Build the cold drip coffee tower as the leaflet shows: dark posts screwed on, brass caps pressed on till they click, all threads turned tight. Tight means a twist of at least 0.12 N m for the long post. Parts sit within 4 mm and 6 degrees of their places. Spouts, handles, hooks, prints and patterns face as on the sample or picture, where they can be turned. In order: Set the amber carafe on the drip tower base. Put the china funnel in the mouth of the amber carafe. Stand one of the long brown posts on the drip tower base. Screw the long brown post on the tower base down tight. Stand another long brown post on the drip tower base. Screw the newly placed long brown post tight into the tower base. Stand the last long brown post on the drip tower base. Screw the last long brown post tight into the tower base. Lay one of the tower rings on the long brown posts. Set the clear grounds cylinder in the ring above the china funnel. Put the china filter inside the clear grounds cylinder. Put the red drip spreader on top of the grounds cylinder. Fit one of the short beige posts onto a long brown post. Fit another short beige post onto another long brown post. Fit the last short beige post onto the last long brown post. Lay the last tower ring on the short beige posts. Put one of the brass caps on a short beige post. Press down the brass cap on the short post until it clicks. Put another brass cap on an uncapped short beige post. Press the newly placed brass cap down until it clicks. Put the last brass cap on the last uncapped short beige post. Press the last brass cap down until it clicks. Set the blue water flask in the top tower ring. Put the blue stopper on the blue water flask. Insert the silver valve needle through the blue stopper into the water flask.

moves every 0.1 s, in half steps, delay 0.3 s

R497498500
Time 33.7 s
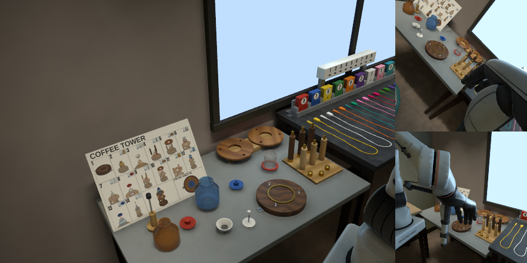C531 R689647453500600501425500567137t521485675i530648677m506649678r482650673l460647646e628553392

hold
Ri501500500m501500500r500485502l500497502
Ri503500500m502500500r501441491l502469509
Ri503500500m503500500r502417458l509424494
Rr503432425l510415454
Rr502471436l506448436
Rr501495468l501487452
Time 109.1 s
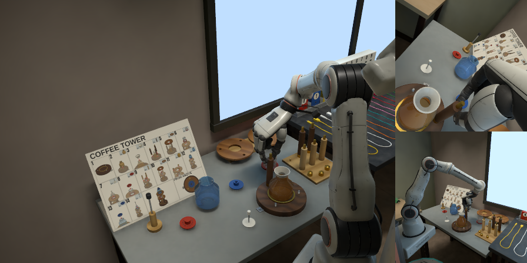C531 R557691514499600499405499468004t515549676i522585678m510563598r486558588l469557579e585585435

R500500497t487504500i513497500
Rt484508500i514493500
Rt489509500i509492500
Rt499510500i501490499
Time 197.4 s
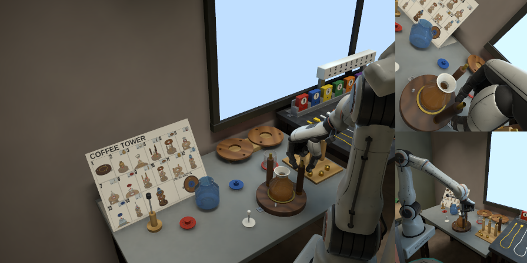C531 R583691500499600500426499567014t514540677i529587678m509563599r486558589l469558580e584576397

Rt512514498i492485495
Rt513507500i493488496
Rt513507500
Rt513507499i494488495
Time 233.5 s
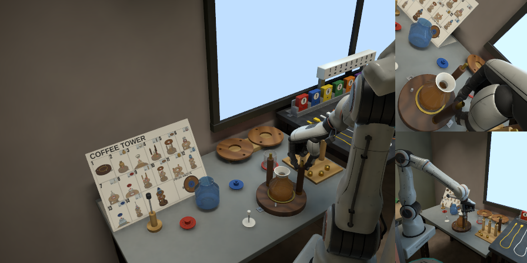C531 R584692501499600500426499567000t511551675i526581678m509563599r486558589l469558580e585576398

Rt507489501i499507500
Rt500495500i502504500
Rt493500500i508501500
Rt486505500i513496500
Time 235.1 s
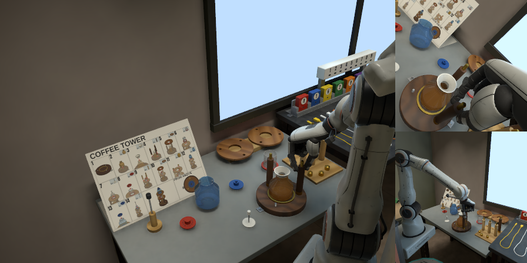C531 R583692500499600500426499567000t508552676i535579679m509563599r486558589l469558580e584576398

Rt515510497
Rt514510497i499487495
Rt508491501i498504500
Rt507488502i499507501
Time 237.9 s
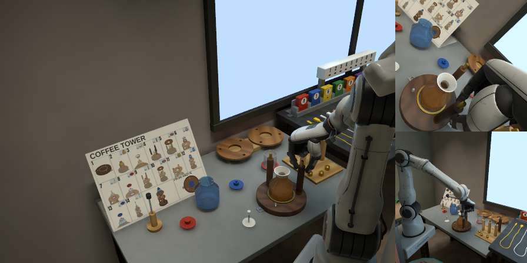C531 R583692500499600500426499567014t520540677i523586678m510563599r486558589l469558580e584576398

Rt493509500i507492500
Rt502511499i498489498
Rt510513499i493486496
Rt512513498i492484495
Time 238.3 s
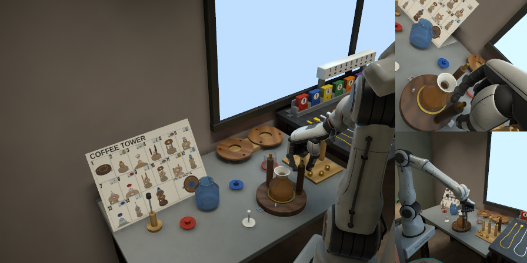C531 R583692500499600500426499567005t504546677i539581678m509563599r486558589l469558580e584576398

Rt513507500i494488496
Rt513507499i494489495
Rt514507498i493489494
Rt515508498i493488494
Rt515508497i494487494
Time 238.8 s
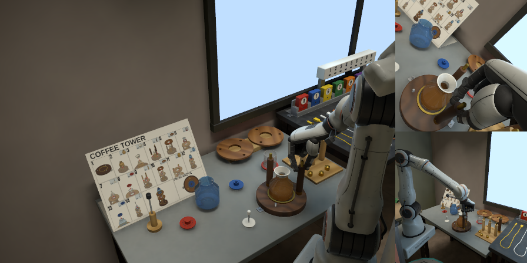C531 R583692500498600500426499567000t506553677i537577679m509563599r486558589l469558580e584576398

Rt515509497i494487494
Rt515510497
Rt515510497i496486495
hold
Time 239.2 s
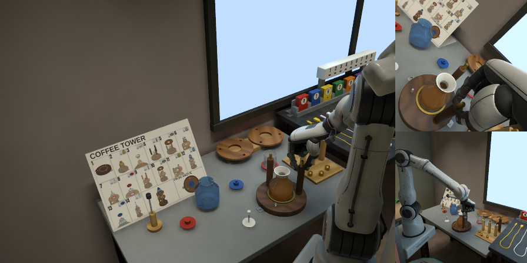C531 R583692501499600500426499567000t509551676i531580678m509563599r486558589l469558580e585576398

Rt509491502i498504501
Rt508487502i500508501
Rt505489501i501507500
Rt495497500i506502500
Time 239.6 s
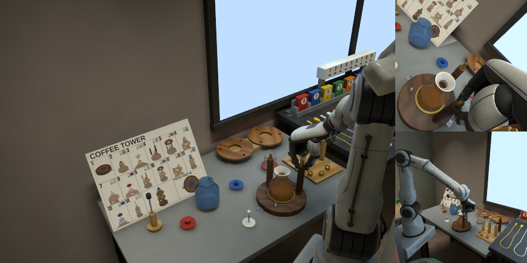C531 R584692501499600500426499567000t513552675i523580677m509563599r486558589l469558580e585576398

Rt487503500i512497500
Rt485508500i514493500
Rt489510500i510492500
Rt499510500i502491499
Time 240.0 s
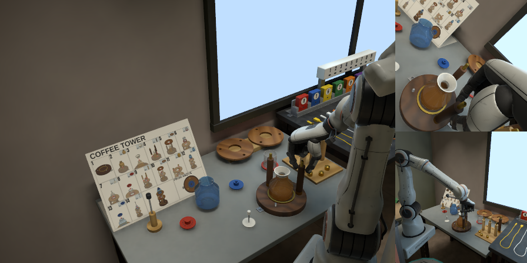C531 R583692500499600500426499567014t517540676i525587678m509563599r486558589l469558580e584576398

Rt508513499i495487497
Rt513514498i492484495
Rt513507500i494488496
Rt513507499i494488495
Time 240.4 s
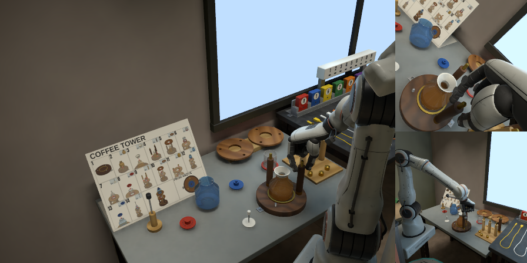C531 R583692500499600500426499567000t503550677i539579678m509563599r486558589l469558580e584576398

Ri494488495
Rt514508498i493488494
Rt515508497i493488494
Rt515509497i493487494
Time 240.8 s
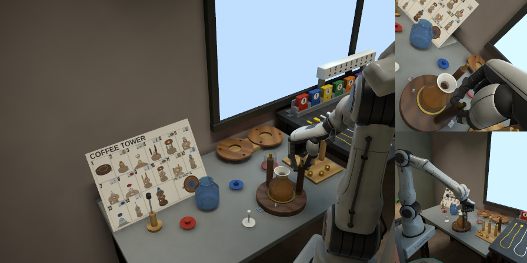C531 R583692500499600500426499567000t507552677i536578679m509563599r486558589l469558580e584576398

Rt516509497i495486494
Ri496486495
Rt514510497
Rt509492501i498503500
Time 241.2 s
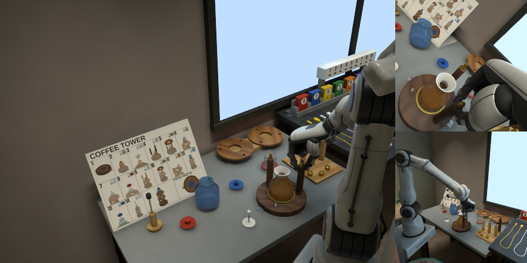C531 R583692501499600500426499567000t511551675i527581678m509563599r486558589l469558580e585576398

Rt508489501i500507500
Rt507489502i500507500
Rt498496501i504504500
Rt489501500i510499500
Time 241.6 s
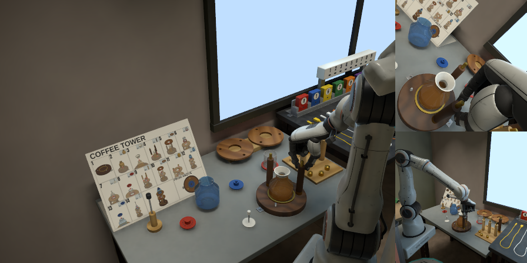C531 R584692501499600500426499567005t515546676i523582678m509563599r486558589l469558580e585576398

Rt485506500i514494500
Rt487509500i513492500
Rt495510500i506491500
Rt504512499i497489498
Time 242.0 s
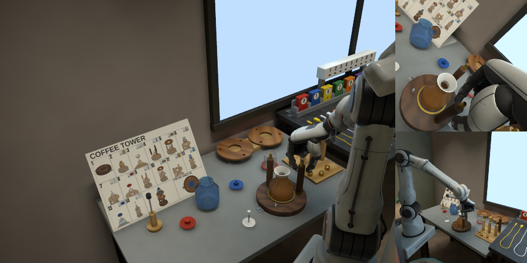C531 R583692500499600500426499567013t512541677i531586678m509563599r486558589l469558580e584576398

Rt511514498i492485495
Rt513508500i492487496
Rt513507500i494488496
Rt513507499i494488495
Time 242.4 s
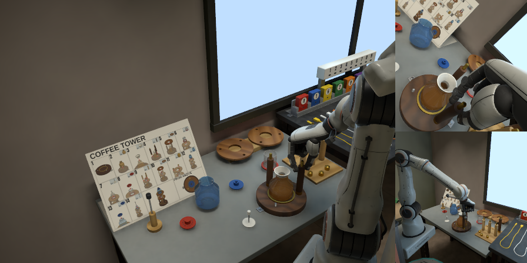C531 R583692500499600500426499567000t505553677i539577678m509563599r486558589l469558580e584576398

Rt514508498i494488494
Rt514508497i493488494
Rt515509497i493487494
Rt516509497i494487494
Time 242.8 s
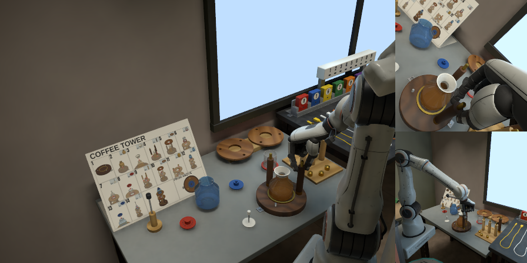C531 R583692500499600500426499567000t508552677i535579679m509563599r486558589l469558580e584576398

Ri496486494
Rt515510497i498486495
Rt509493501i497503500
Rt508490501i498505500
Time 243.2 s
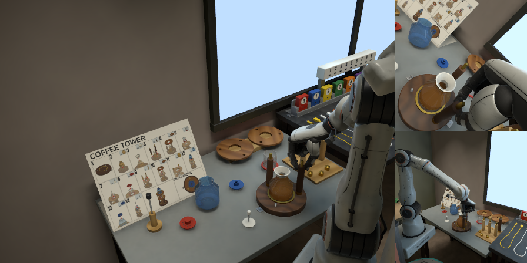C531 R584692501499600500426499567000t511551675i526581678m509563599r486558589l469558580e585576398

Rt507489501i499507500
Rt501495500i502504500
Rt493500500i508501500
Rt486505500i513496500
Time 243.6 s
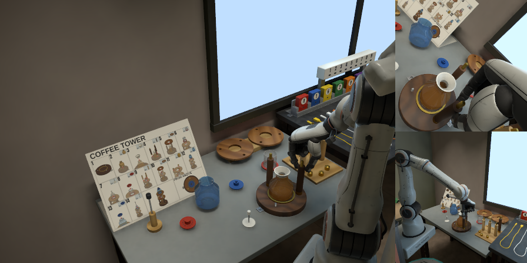C531 R584692500499600500426499567011t518542676i522585678m510563599r486558589l469558580e585576398

R500500500t485509500i514492500
Rt491509500i509492500
Rt501510500i501490499
Rt509513499i494487496
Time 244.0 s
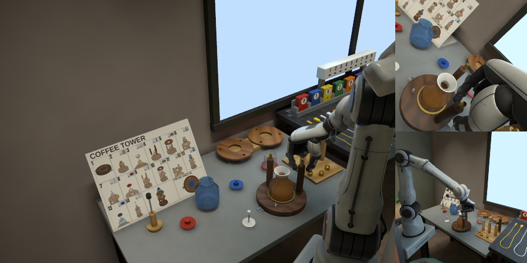C531 R583692500499600500426499567010t509543676i534584678m509563599r486558589l469558580e584576398

Rt512514499i491484495
Rt512507500i493488496
Rt513507499
Rt514507499i494488495
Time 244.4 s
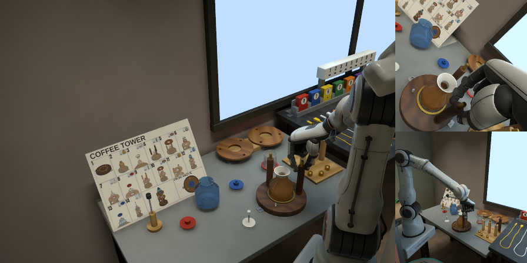C531 R583692500499600500426499567000t506553677i538577678m509563599r486558589l469558580e584576398

Rt515508498
Rt515508497i493488494
Rt515509497i493487494
Rt516509497i494486494
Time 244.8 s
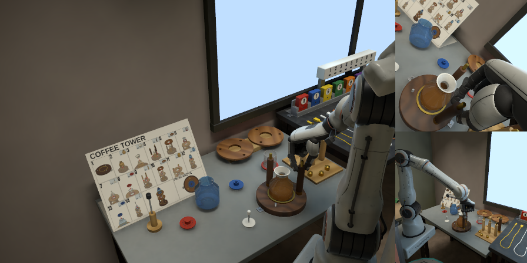C531 R583692500499600500426499567000t508552677i534579679m509563599r486558589l469558580e584576398

Rt515510497i496486494
Rt514510497i499487495
Rt510507498i501489496
Rt508496500i501500499
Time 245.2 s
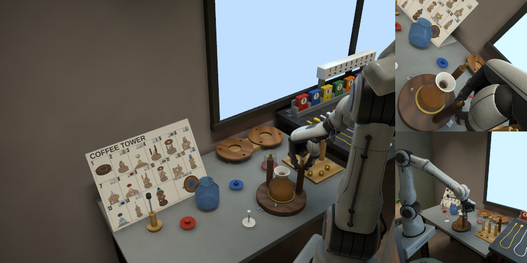C531 R584692501499600500426499567000t512551675i525580678m509563599r486558589l469558580e585576398

Rt507488502i499507501
Rt507488502i499507500
hold
hold
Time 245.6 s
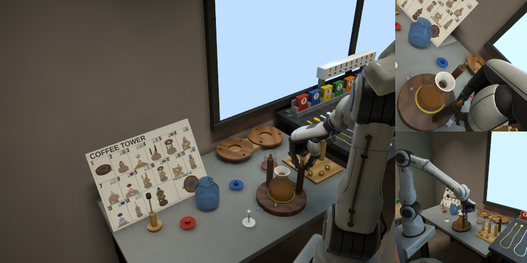C531 R584692501499600500426499567004t515548675i523582677m509563599r486558589l469558580e585576398

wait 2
Rt500501500i499502500m500499502r500500501
Rt501503500i499504501m499498506r500499504l500499502
hold
Rt501505500i500498501m499500504r499499503l501498505
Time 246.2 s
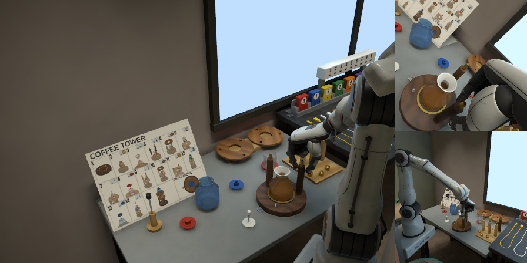C531 R583692500499600500426499567015t520539677i522587677m510563599r486558589l469558580e584576398

Rt501502500i501494500
Rt501501500i501493500
Ri500493500
Ri500496500
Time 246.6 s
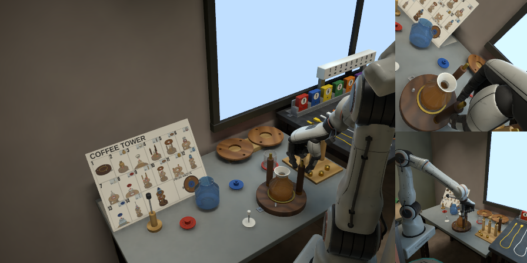C531 R583692500499600500426499567012t521542677i522589679m509562605r486557593l470556584e584576398

Rt501507498i501495498m500500499l500500499
Rt501513497i502490496m500500496r500501496l500500496
Rt501518495i502486494m500499495r500500496l501500496
Rm500500495r500500496l501501496
Ri502485495m500500495r500500496l501501496
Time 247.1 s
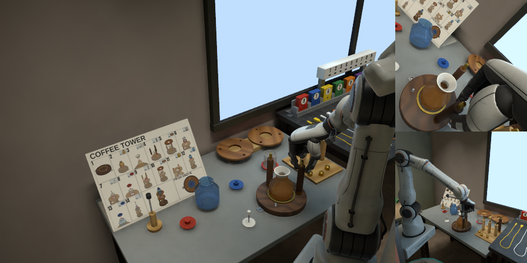C531 R583692500499600500426499567010t521542677i522583679m508562605r486557594l470556585e584576398

Rm500500496r500501496
Rm500500496r500501496l500501497
Rm500500496r500501496l500501497
hold
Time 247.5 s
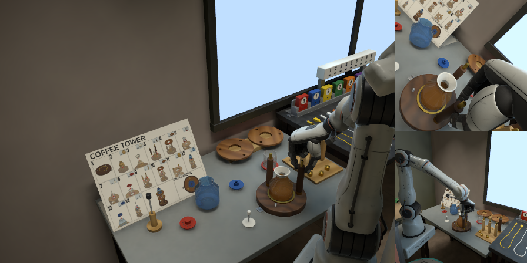C531 R583692500499600500426499567008t521544676i522583678m509562599r486557588l470557579e584576398

Rm500500496r500501496l500501497
hold
Rm500501496r500502497l500501498
hold
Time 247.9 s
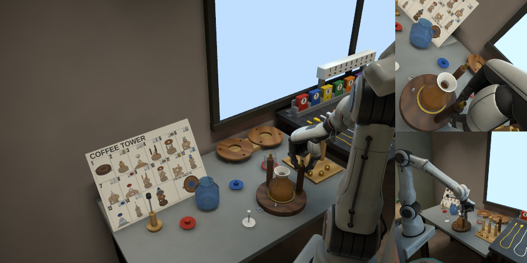C531 R583692500499600500426499567008t521543676i522583678m509563595r486558583l469558575e584576398

hold
Rm500500498r499502499
hold
hold
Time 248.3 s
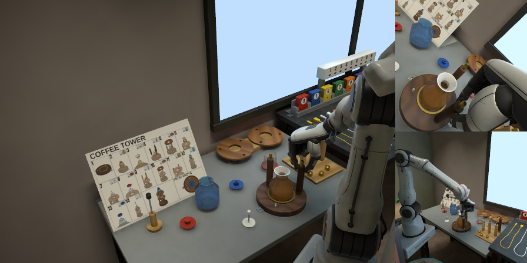C531 R583692500499600500426499567009t521543676i522583678m509564590r486560580l469559573e584576398

hold
Rt501512497i502488496m500500501r500500501l500500501
Rt500499500i500502500m500500503r500499502l500499502
Rt499495500i501505500m500499504r500499503l501499503
Rt494497500i505503500m500499504r500499503l501499503
Rt488501500i511499500m500500503r500500503
Rt484507500i514494500m500500503r500500502l501500502
Rt487509500i512492500r500500502
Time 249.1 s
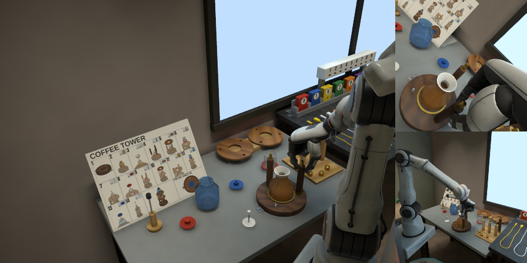C531 R583692500499600500426499567012t521541677i523585678m509563592r486560582l468559575e584576398

Rt497510500i504491499m500500502l500500502
Rt506512499i496488497r500499501
Rt512514498i492485495m500500501r500499501
Rt513507499i493487496m500500501l501500501
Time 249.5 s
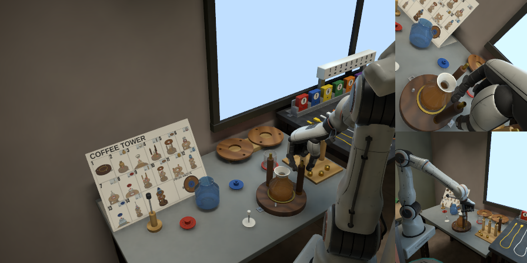C531 R583692500499600500426499567006t504545677i538581678m509563595r486560585l469558577e584576398

Ri494488496r500500501
Rt513507499i494488495m500500501
Rt514508498i494488494
Rt514508497i493487494
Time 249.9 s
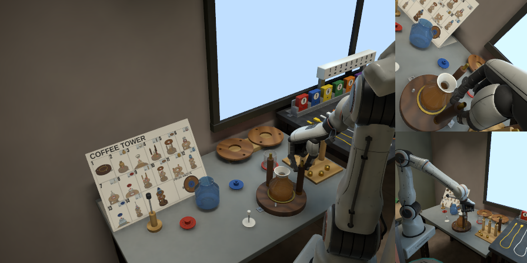C531 R583692500499600500426499567000t506552676i537578679m509563597r486559586l469558579e584576398

Rt515509497i493487494
Rt516509497i494486494m500500501r500500501
Rt516510497i496486494
Ri498486495
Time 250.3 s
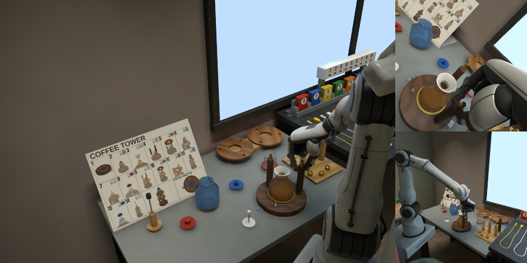C531 R583692500498600500426499567000t509551676i532580679m509563598r486559587l469558579e585576398

Rt509492501i497503500
Rt508489502i499506501l500500501
Rt507489502i500507501
Rt499496500i503504500
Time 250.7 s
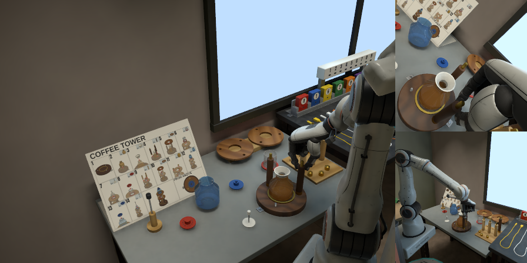C531 R584692501499600500426499567000t513551675i524580678m509563599r486559588l469558579e585576399

Rt491500500i509500500
Rt486505500i514495500
Rt486509500i514492500
Rt493509500i507492499
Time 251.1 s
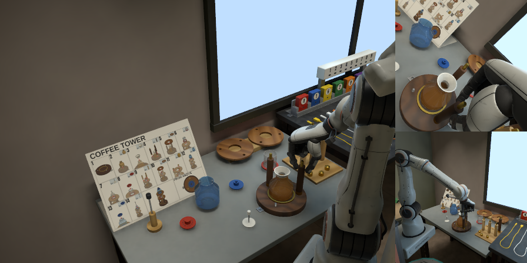C531 R583692500499600500426499567014t520540677i524587678m509563599r486559588l469558580e584576398

Rt502511500i498490498
Rt510513499i493486496
Rt512513498i492484495
Rt513507499i494488496
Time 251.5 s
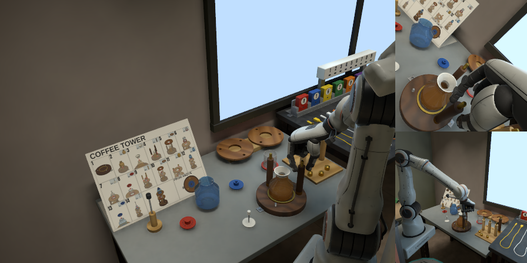C531 R583692500499600500426499567003t504547677i540579678m509563599r486559588l469558580e584576398

Ri494488495
Rt513508498i493488494
Rt515508497i493488494
Rt515509497i493487494
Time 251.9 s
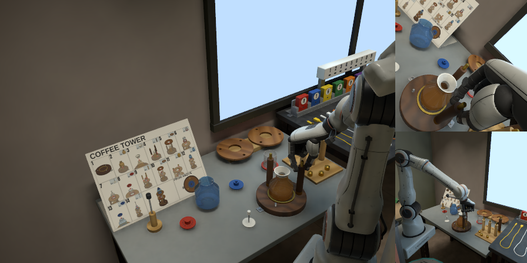C531 R583692500498600500426499567000t507552677i537578679m509563599r486559588l469558580e584576398

Rt516509497i494487494
Rt515510497i495486494
Rt515510497i496486495
Rt514510497
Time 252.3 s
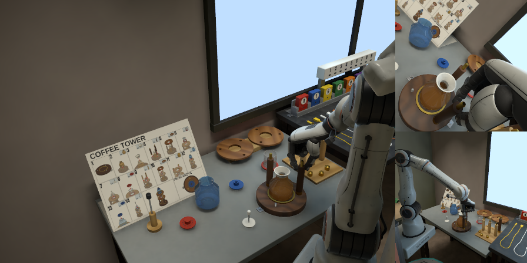C531 R583692501499600500426499567000t510551675i530581678m509563599r486559588l469558580e585576398

Rt508491501i498504500
Rt507488502i500508501
Rt505489501i501507500
Rt496497500i507502500
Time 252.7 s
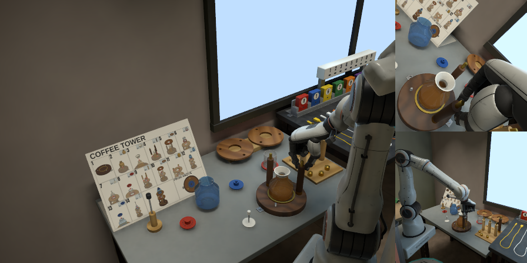C531 R584692501499600500426499567000t514551675i523580678m509563599r486559588l469558580e585576398

Rt487503500i512497500
Rt484508500i514493500
Rt489509500i510492500
Rt499510500i502491499
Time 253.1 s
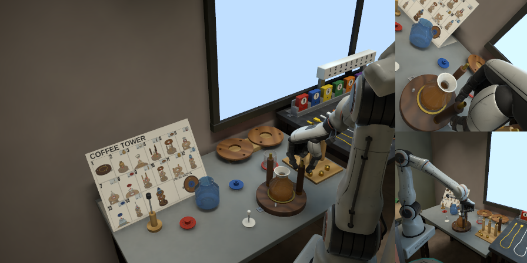C531 R583692500499600500426499567014t516539676i528587678m509563599r486559588l469558580e584576398

Rt508513499i495487497
Rt512514498i492484495
Rt512507500i493488496
Rt513507499
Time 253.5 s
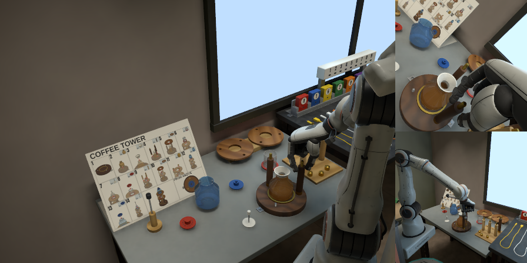C531 R583692500499600500426499567000t505551676i539578678m509563599r486559588l469558580e584576398

Ri494488495
Rt514508498i493488494
Rt515508497i493487494
Rt515509497i493487494
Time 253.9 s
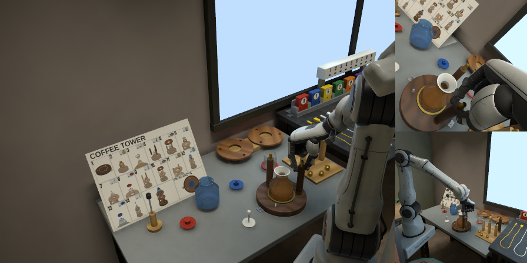C531 R583692500499600500426499567000t507552676i536578679m509563599r486559588l469558580e584576398

Rt515509497i495486494
Rt515510497i496486494
Rt515510497
Rt509492501i498503500
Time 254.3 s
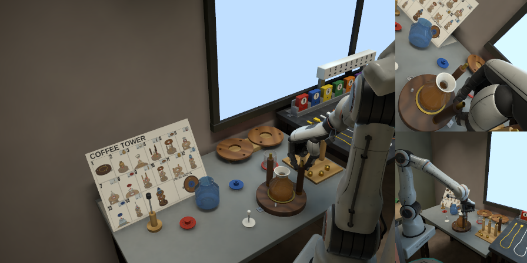C531 R583692501499600500426499567000t511551675i527581678m509563599r486559588l469558580e585576398

Rt508489502i500507501
Rt507489502i500507501
Rt498496500i504503500
Rt489501500i510499500
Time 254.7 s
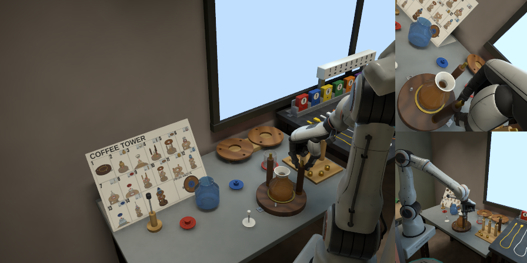C531 R584692501499600500426499567006t516546676i523582678m509563599r486559588l469558580e585576399

Rt484506500i514495500
Rt486509500i513492500
Rt495510499i506491499
Rt505512499i497489497
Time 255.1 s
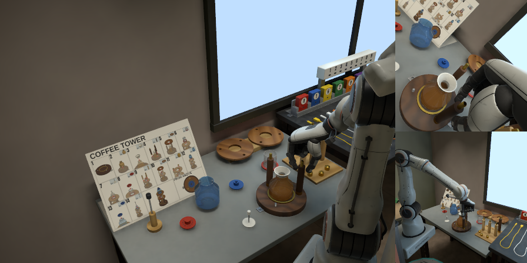C531 R583692500499600500426499567013t512540677i531586678m509563599r486559588l469558580e584576398

Rt511514498i492485495
Rt513508500i492487496
Ri494488496
Rt513507499i494488495
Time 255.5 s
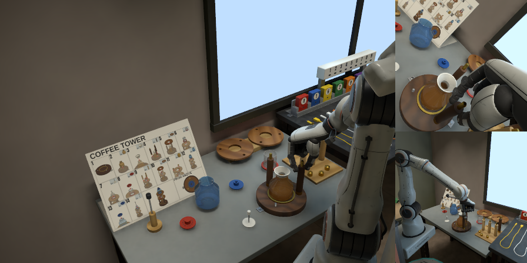C531 R583692500499600500426499567000t506552676i539577678m509563599r486559588l469558580e584576398

Rt514508498i494488495
Rt515508497i493487494
Rt515509497i493487494
Rt516509497i494486494
